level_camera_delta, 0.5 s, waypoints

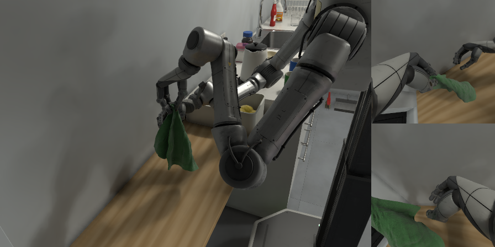R -102 588 905, -29 34 -89, -95 0 31, 28, tips 15 29 134, 25 73 136, 6 72 135, -11 73 131. L -63 446 792, -1 99 -11, 92 -4 -38, 0, tips 19 -50 131, 24 -65 136, 6 -61 135, -11 -56 131. Camera 818, -3 54 84, 100 6 0

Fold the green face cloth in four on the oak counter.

R483500482501482505501t500500500r500500500 L500500500t502477488i498520492m500511495
